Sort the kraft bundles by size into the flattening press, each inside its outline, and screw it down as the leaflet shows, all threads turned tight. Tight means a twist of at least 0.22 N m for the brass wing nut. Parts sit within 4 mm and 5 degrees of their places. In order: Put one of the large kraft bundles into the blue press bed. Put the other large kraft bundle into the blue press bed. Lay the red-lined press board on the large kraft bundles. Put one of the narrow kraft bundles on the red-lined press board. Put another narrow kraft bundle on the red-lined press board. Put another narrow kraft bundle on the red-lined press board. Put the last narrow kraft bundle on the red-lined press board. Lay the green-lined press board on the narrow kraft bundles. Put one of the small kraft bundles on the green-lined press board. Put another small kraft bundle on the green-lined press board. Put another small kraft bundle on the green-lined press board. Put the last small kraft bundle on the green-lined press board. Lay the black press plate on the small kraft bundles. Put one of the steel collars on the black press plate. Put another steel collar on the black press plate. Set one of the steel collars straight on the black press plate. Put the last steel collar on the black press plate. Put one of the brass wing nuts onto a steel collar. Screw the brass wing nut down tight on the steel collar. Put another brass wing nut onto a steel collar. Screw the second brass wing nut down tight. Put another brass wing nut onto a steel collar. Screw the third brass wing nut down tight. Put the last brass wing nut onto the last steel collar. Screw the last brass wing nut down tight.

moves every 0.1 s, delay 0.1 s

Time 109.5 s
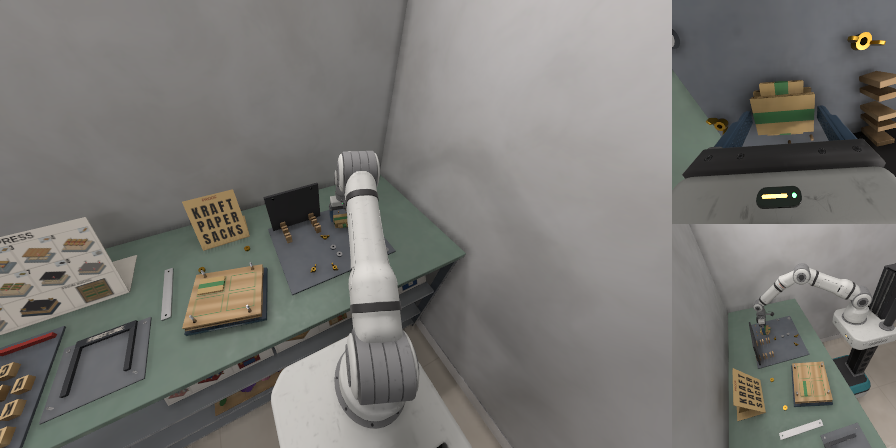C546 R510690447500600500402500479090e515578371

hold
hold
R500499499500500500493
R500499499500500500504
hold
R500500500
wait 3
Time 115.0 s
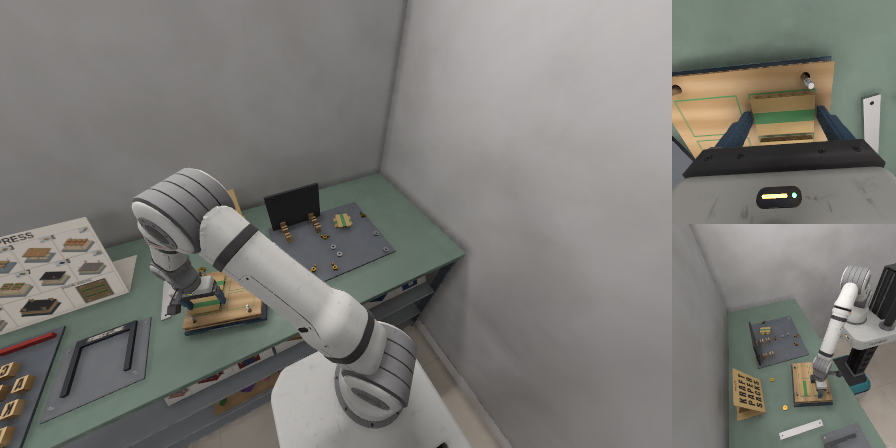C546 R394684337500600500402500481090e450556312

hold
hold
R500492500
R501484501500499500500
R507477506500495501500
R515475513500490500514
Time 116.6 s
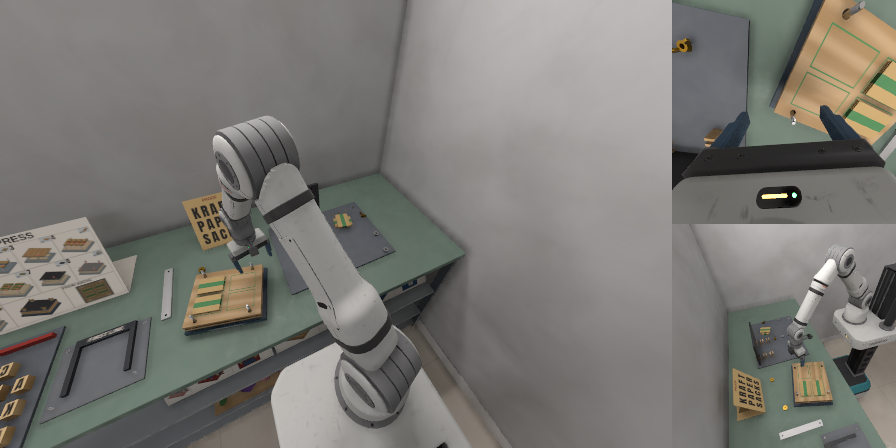C546 R432672373500600499426499433102e474544327

R542502540501485499500
R542501540500485499500
R542501540500486500500
R543501540500486500500
R543501540501485500500
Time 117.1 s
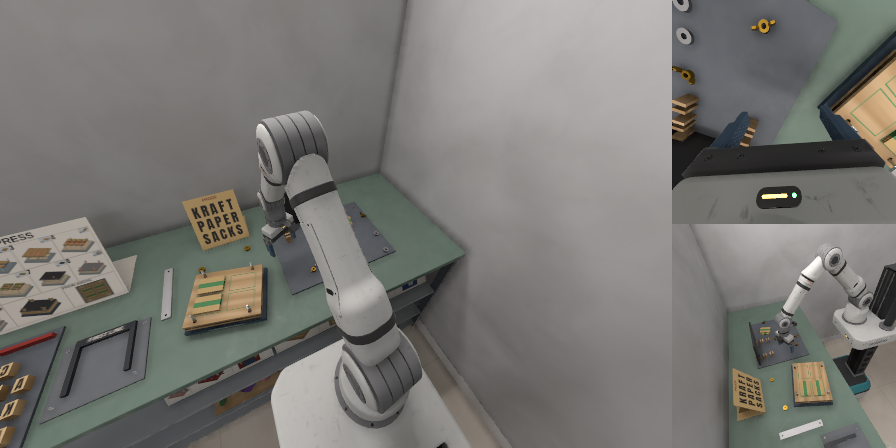C546 R453672393500600499446499416102e485545338

R543502540501485500500
R542502540500485500500
R542501540500485499500
R542501540500485499500
R542501540501485500500
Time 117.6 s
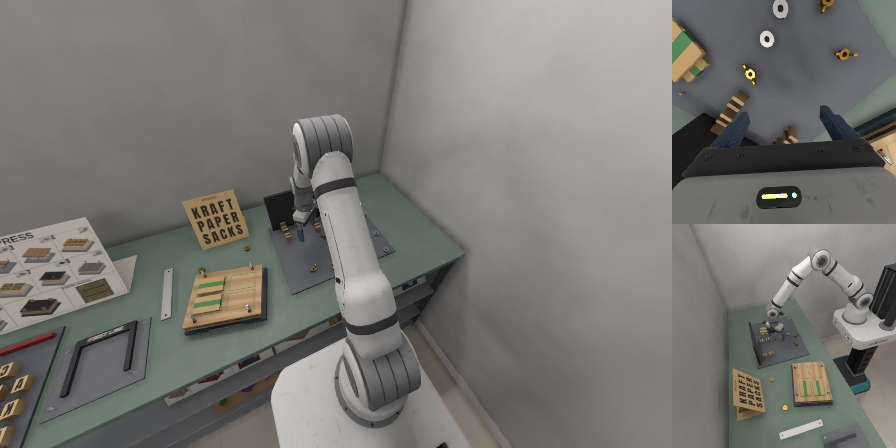C546 R475673413500600499470499405102e496550348

R543502540501486500500
R543502540501486500500
R542503541500485500500
R542505540500484500500
R541510538500484499500
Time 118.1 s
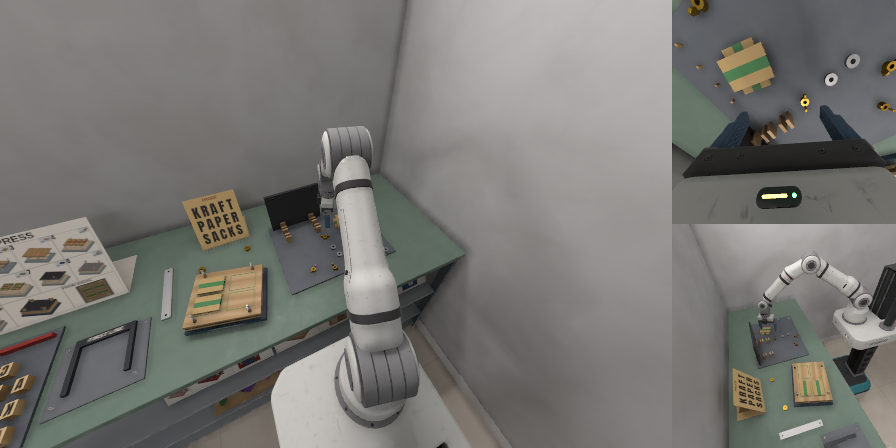C546 R496674434500600499496499400102e508559359

R537514534501484499500
R526518524501487500500
R514519514501491500500
R505512505500495500500
R501505501
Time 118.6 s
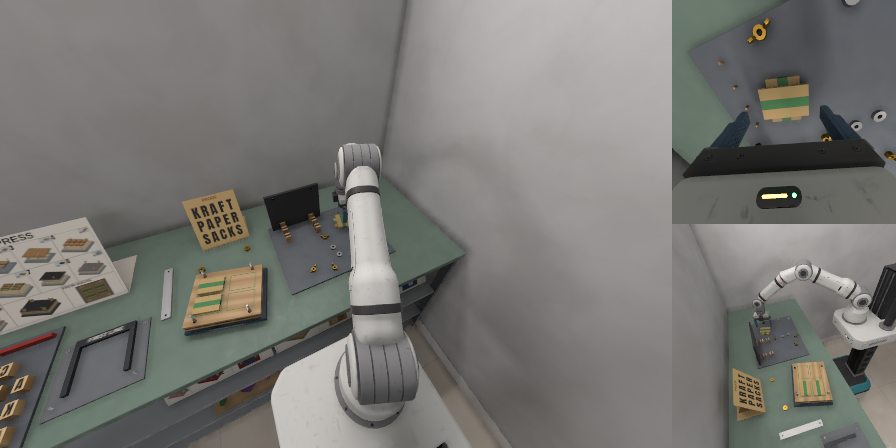C546 R510683446500600499519499402102e516573369

hold
hold
hold
R500507499501500500500
R501515499
R501520498
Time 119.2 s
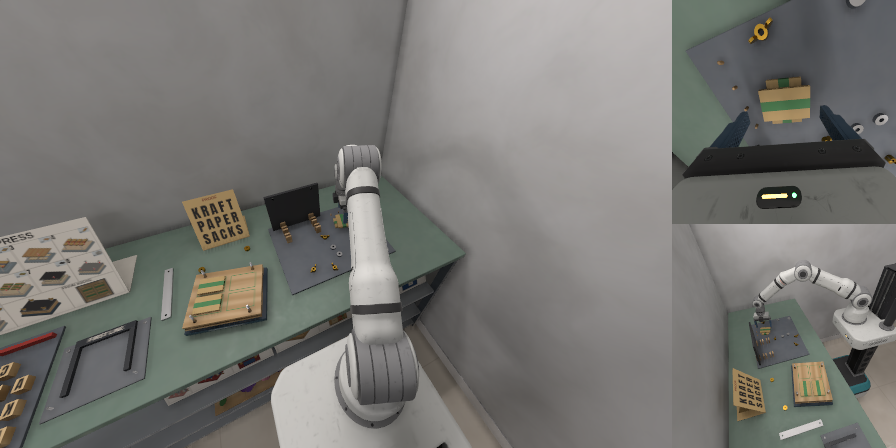C546 R510683446500600500519500402102e516573369

R500519499
R500515499
R500511500
R500506500
hold
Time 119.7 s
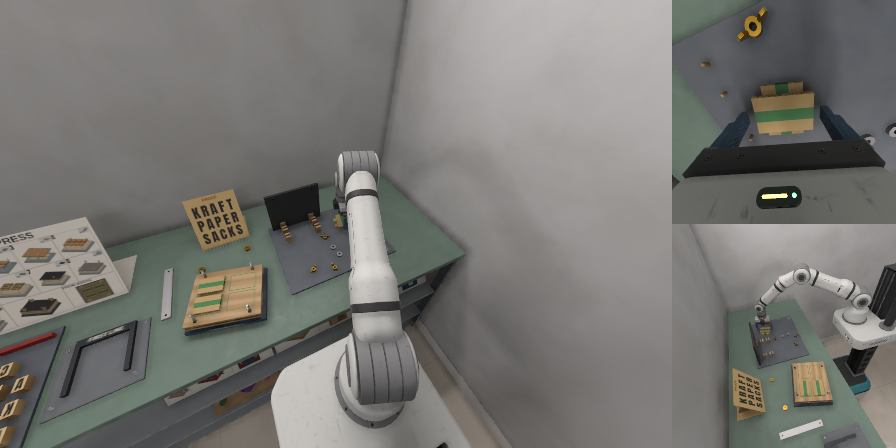C546 R510692446500600500519500402102e515578371

hold
R500499500500499500475
hold
hold
hold
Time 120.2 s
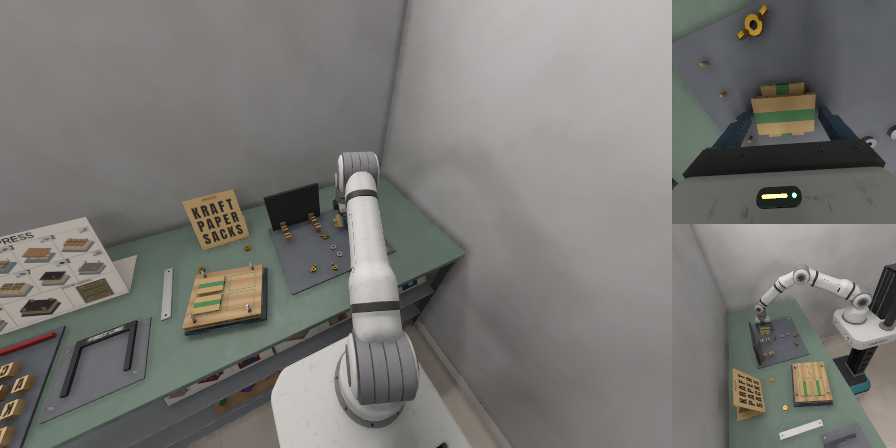C546 R510693446500600500520500402094e515578371

hold
hold
hold
R500500500500500500493
R500500500500500500504
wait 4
R500492500
R499485499500501500500
R494480494500505500500
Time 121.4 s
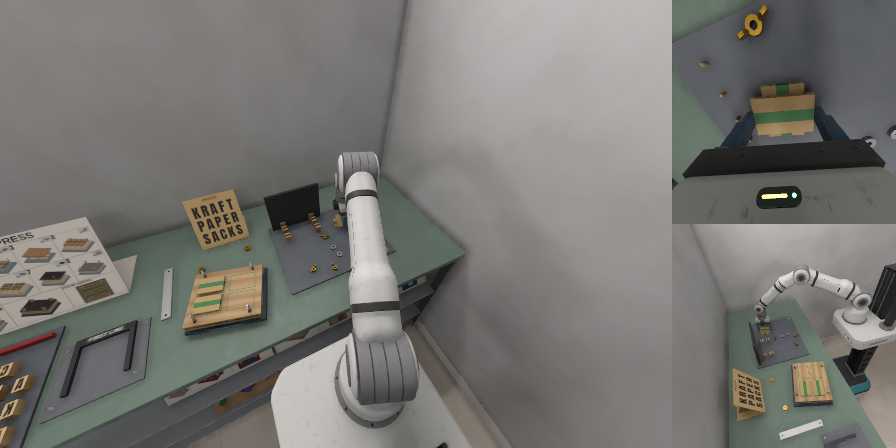C546 R510692446500600500520500402083e515578371

R486482486500510500500
R475483476500514500500
R466484468500517500500
R462486463500519500500
R460488462499519500500
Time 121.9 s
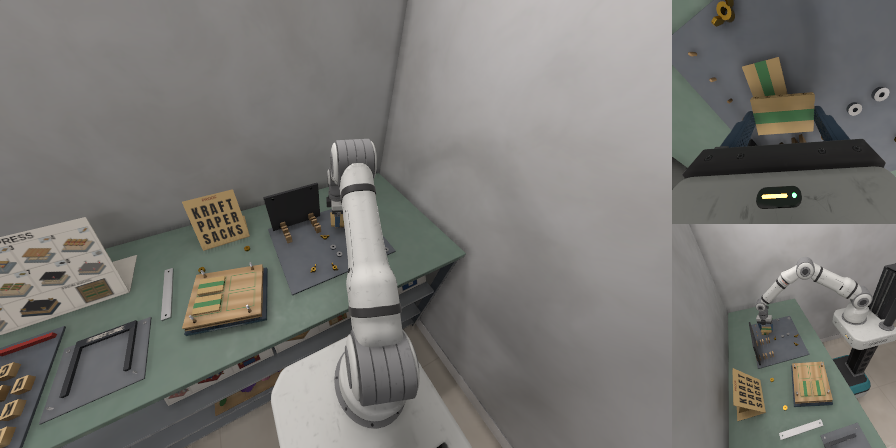C546 R501683438500600501501501400083e511567365

R460490462499519500500
R459490462499518500500
R459491462500518500500
R459492462500518500500
R459492462500518500500
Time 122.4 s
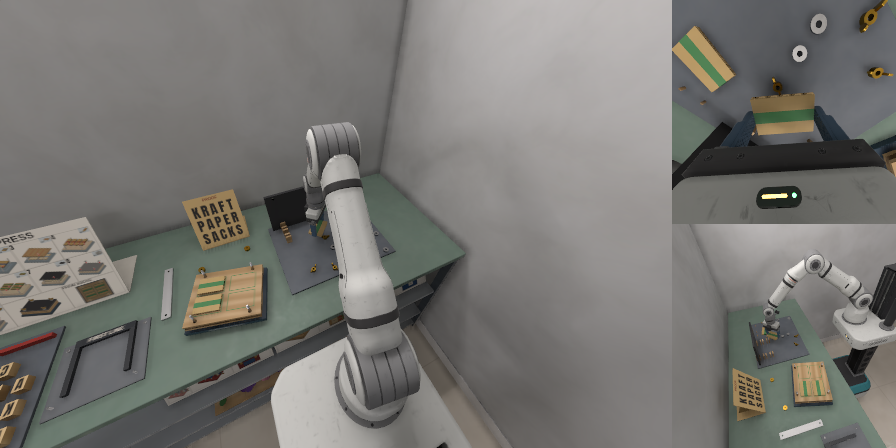C546 R481678419501600500469501405083e500555354

R459492462499518500500
R459491462500518501500
R460492462500518501500
R460491461500518500500
R459492461499518500500
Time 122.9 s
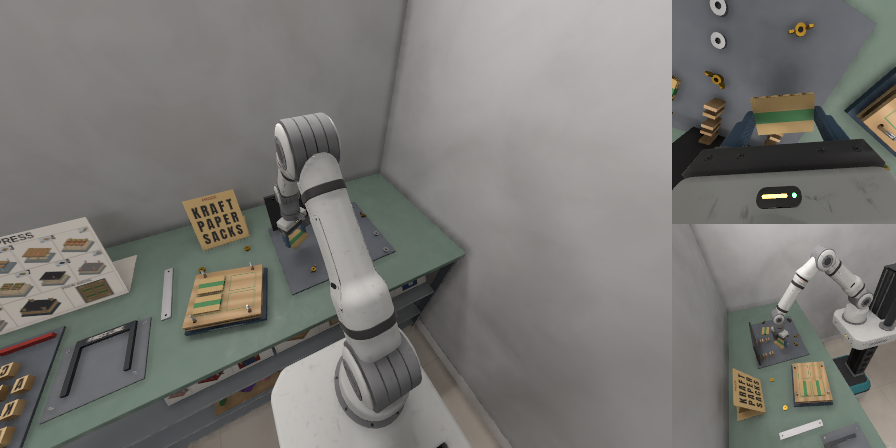C546 R460674399500600501441501420083e489547342

R459492462499518500500
R459492462499518500500
R459491463500518500500
R459492462500518501500
R460493462500519501500
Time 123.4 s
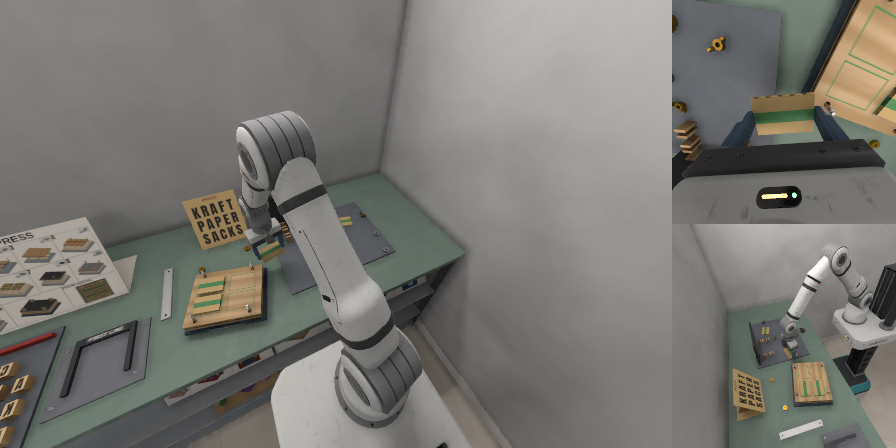C546 R439670380501600500418501442083e479543331

R461495463500519501500
R463499466500519500500
R468505471499517500500
R479510480499514500500
R489512490500510501500
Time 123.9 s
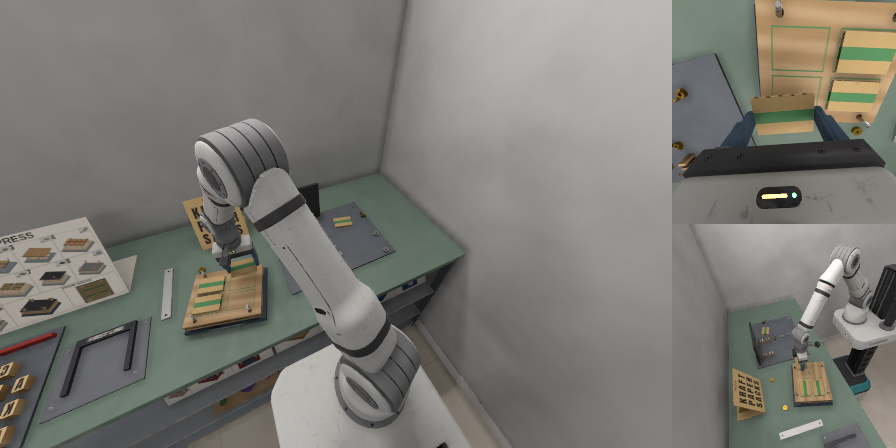C546 R420669362501600500404501471083e470543322

R496509496
R499503499500502500500
hold
R500499500500500500500
hold
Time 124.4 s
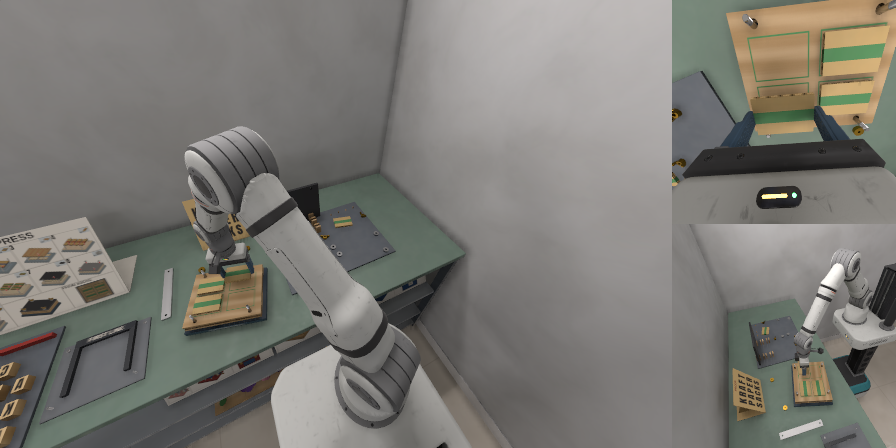C546 R417672360501600500402501481083e467545321

R500505500
R501515501
R501522501
R500523501
R500519500
R500515500
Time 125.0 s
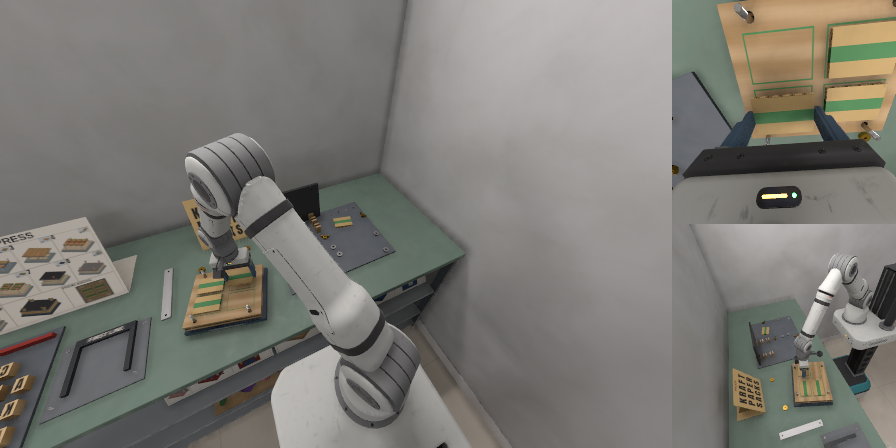C546 R417680360501600500402501480083e464549324

R500509500500500500510
R500504500500500500505
hold
hold
hold
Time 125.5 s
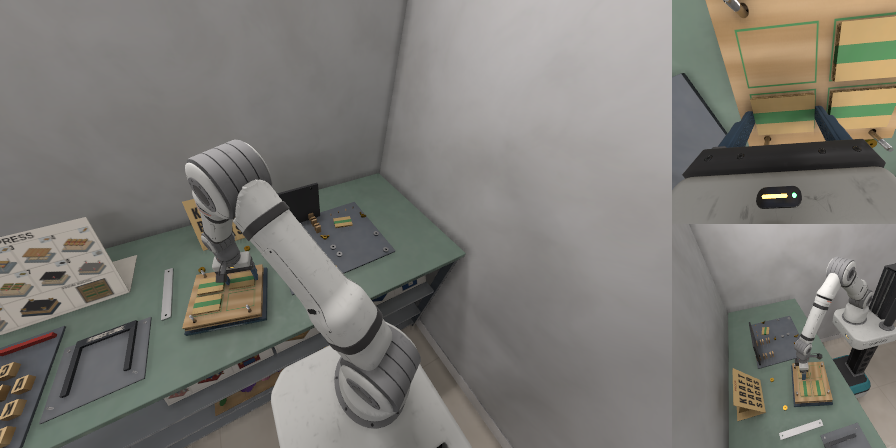C546 R417684360500600500402500480088e462552325

hold
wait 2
R500492500
R501483500
R505473504
R513469511
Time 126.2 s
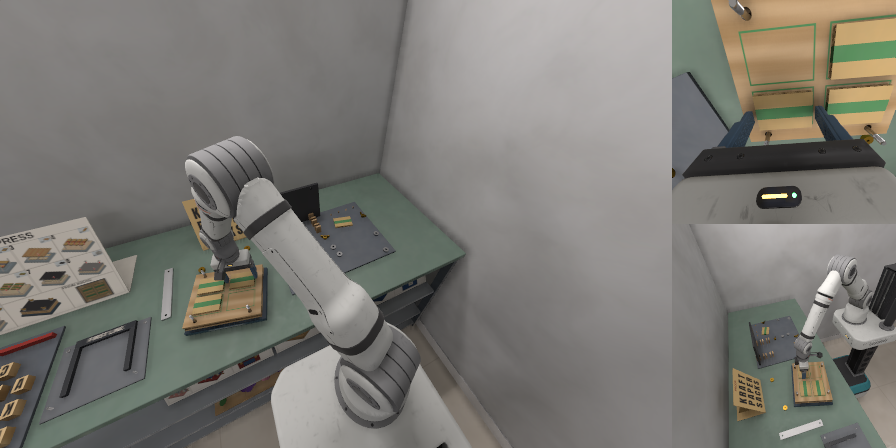C546 R417680360501600500402500480088e463550324

R524472523
R535479532500500500514
R542489539
R544496540
R544502540
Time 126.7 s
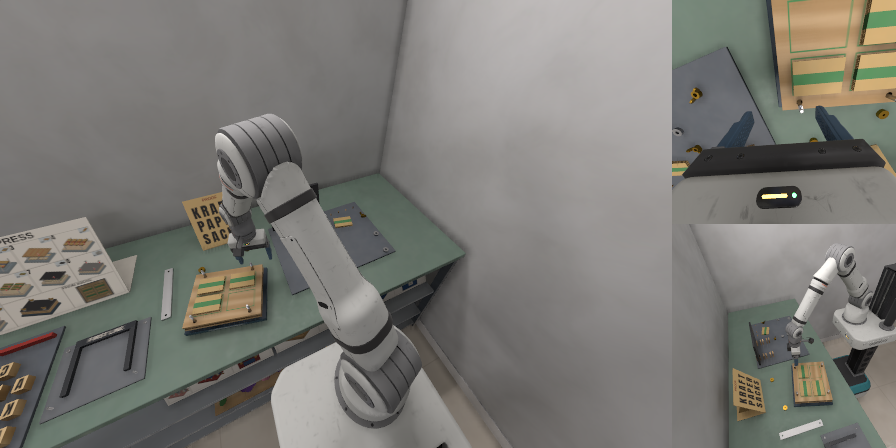C546 R432669374500600500402500480094e475543327

R544505540
R544507541
R544507541
R543507540
R543508540
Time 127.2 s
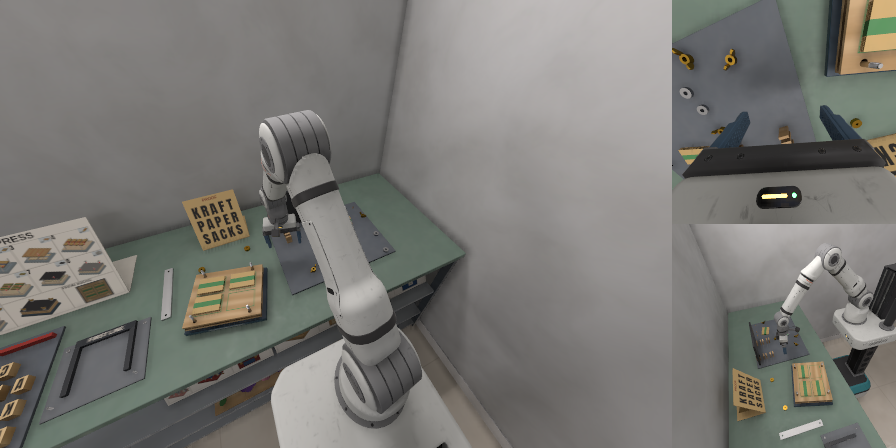C546 R455672395500600500402500480102e486545338

R544508540
R544508541
R544508540
R543508540
R543508540
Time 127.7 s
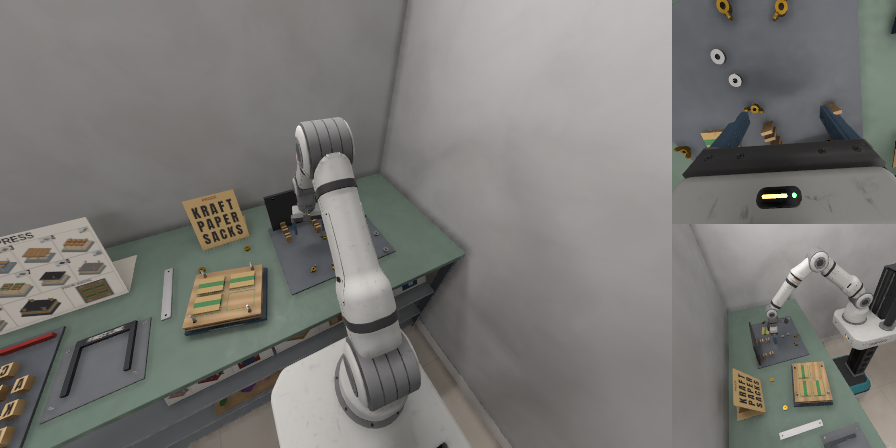C546 R477676415500600500402500480102e497552351

R544508540
R544508540
R544508540
R542508540
R540509537
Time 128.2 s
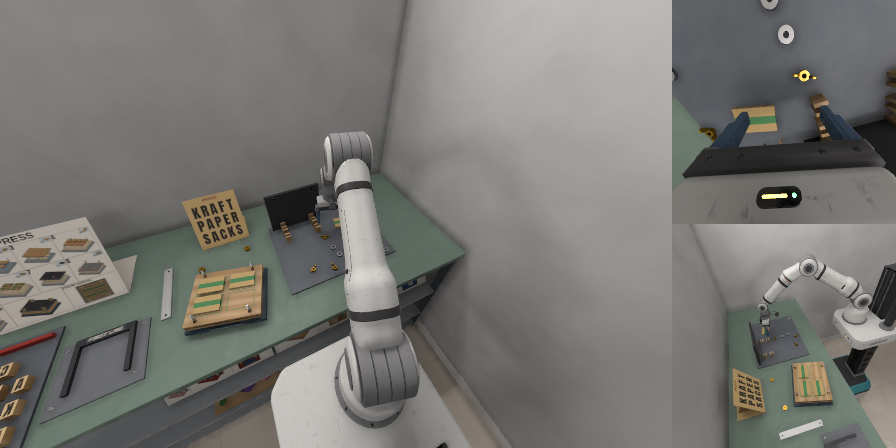C546 R499680436500600500402500480102e508563362

R530511528
R519513518
R508509508
hold
hold
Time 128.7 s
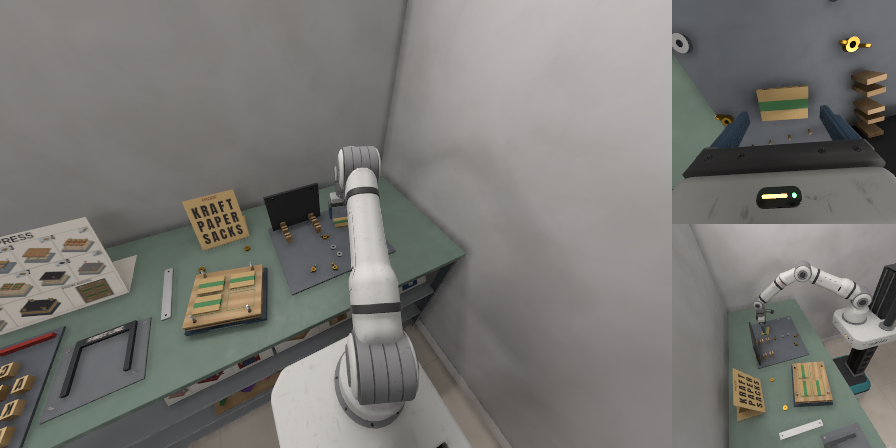C546 R510685446500600500402500480102e515574369

R500499500500501500500
R500500500
hold
R501504499
R501511500
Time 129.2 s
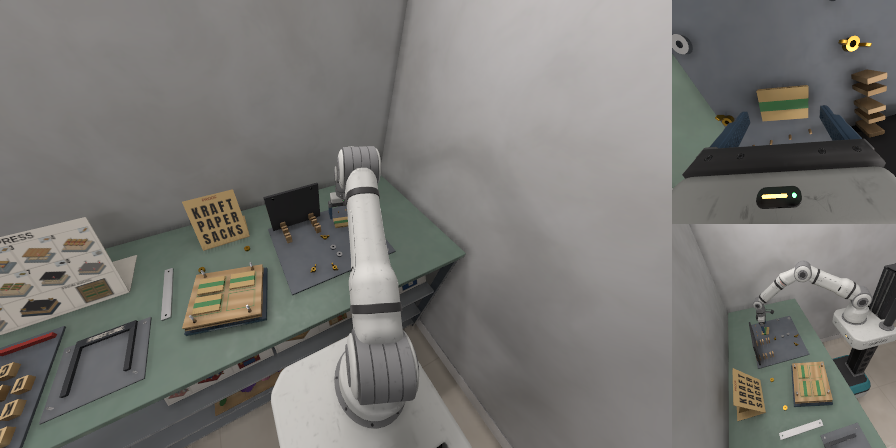C546 R510685446500600500402500481102e515574369

R501518500
R500520500
R500517499
R500513499
R500508500
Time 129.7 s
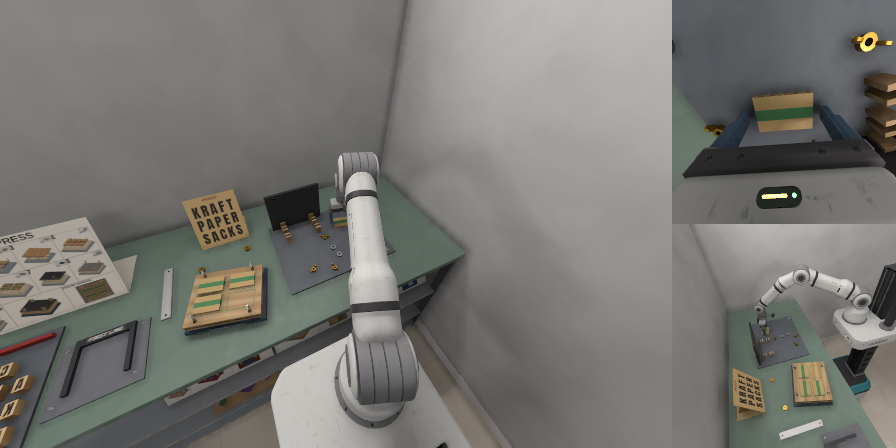C546 R510694446500600500402500481102e515579371

hold
R500501500
hold
R500500500500500501475
hold
hold
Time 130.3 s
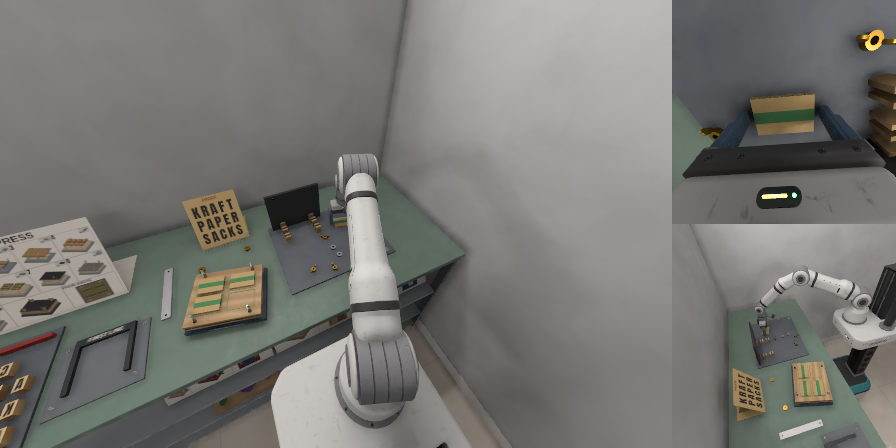C546 R510695446500600500402500481102e515580372

hold
hold
hold
hold
R500499500500500500493
R500499500500500500504
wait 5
R500492499
R499484498
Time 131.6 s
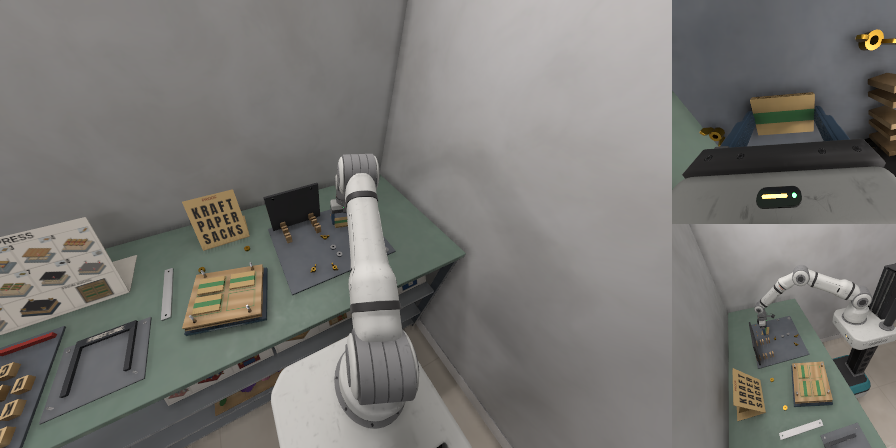C546 R510695446500600500402500481083e516580372

R495476493
R488473486
R477474474
R468478464
R464484457
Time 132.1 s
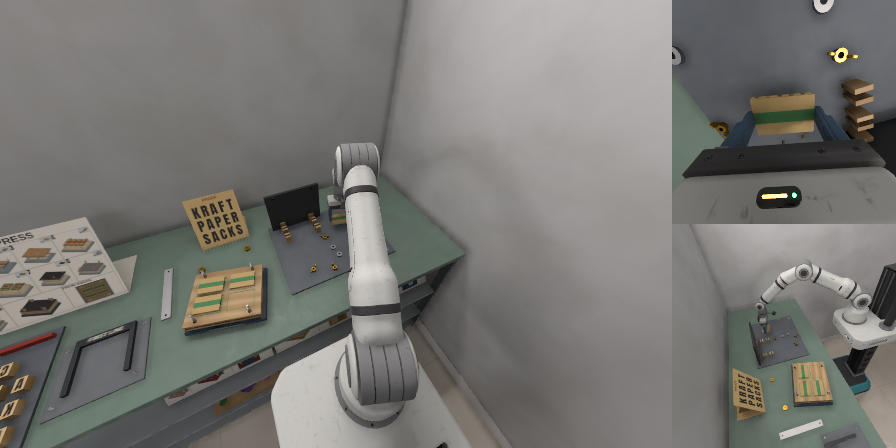C546 R506685440500600500402500481083e513569367

R463487456
R463491456
R462493456
R462495455
R462495456
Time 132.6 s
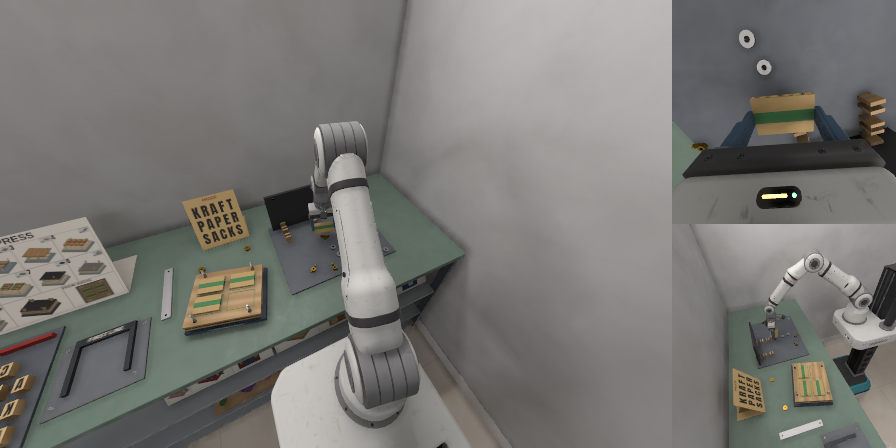C546 R487679419500600500402500481083e503554355

R462495456500499500500
R462495456
R462495455
R462495456
R462495456
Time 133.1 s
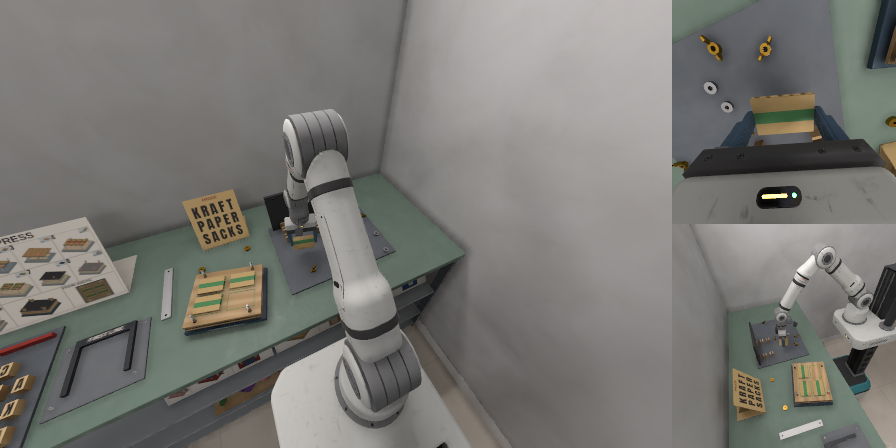C546 R468676396500600501402500480083e493546342

R462495456
R463495456
R462495456
R462495456
R462495456
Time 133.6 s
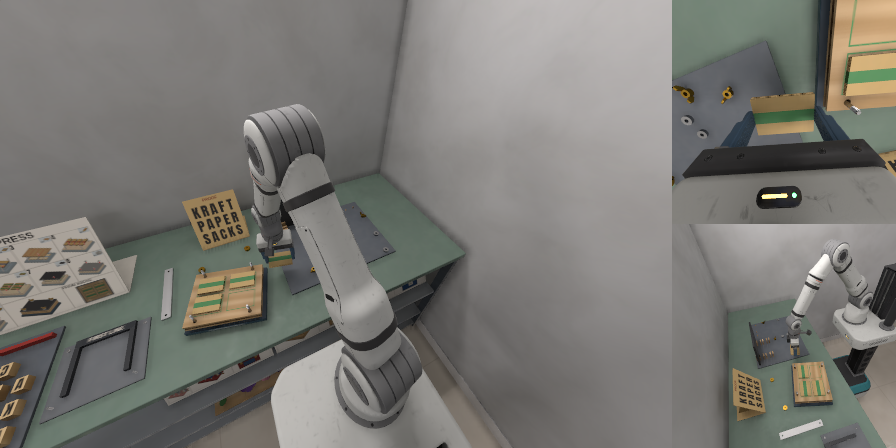C546 R448674374500600500402500480083e482541330

R462495456
R462496456
R463496457
R466496460
R473499469
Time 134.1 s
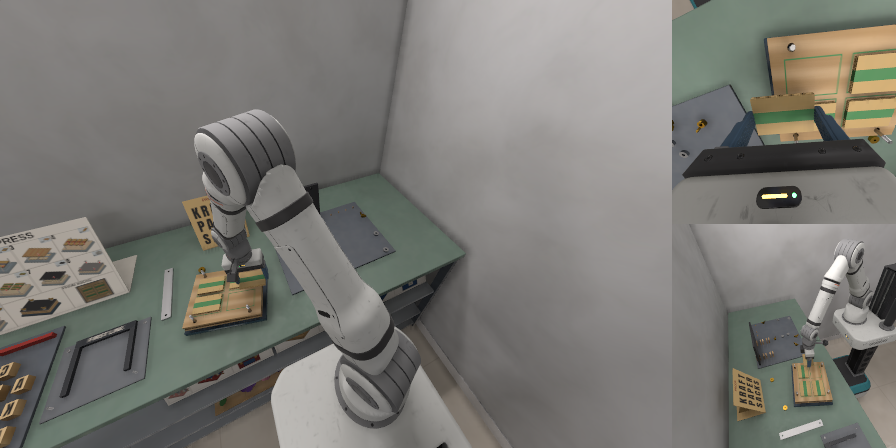C546 R429672352500600500402500480083e473539317

R481502479
R490503489
hold
hold
hold
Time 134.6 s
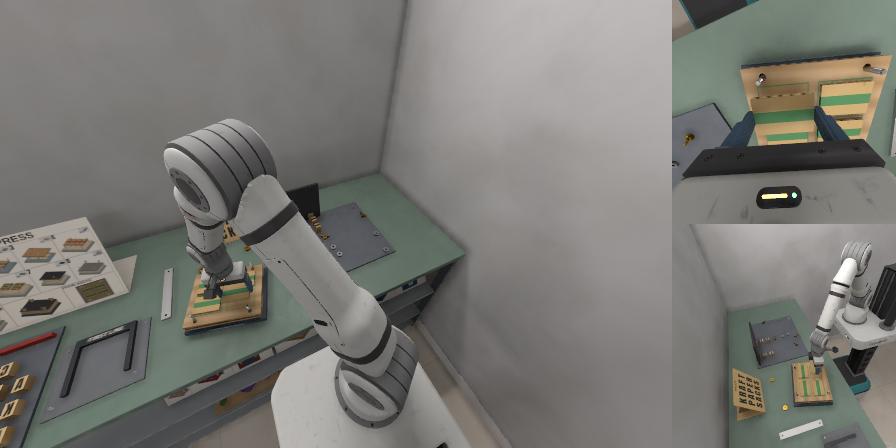C546 R420672342500600500402500480083e469539312

R500510501
R500520501
R500524501
R500521501
R501516500
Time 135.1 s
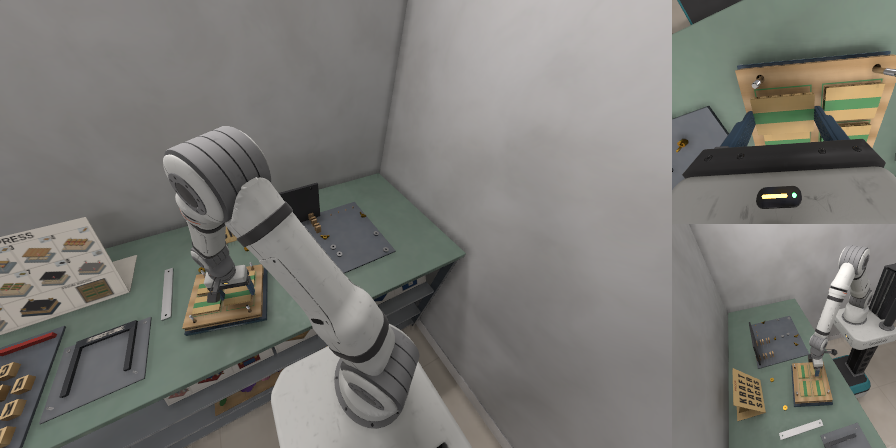C546 R421679342500600500402500480083e465543314

R501513500500500500510
R500507500500500500505
hold
hold
hold
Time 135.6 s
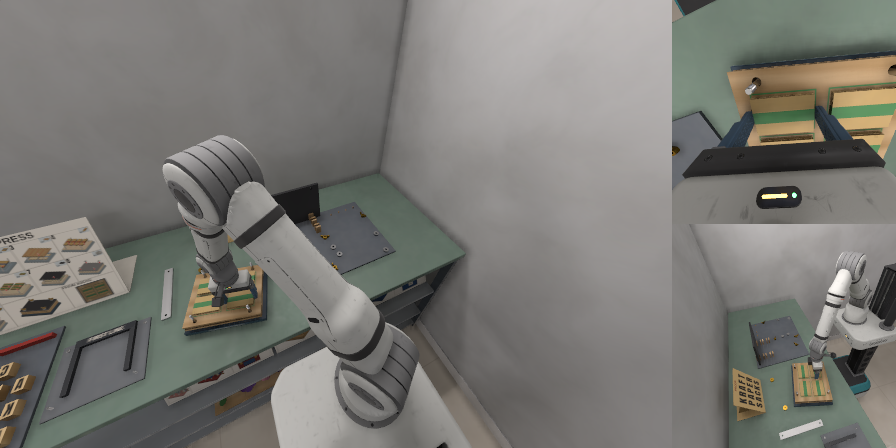C546 R420684342500600500402500480088e462546316

hold
R500492500
R501484501500501500500
R505478507500506500500
R510477515500511500460
R516477526500516500460
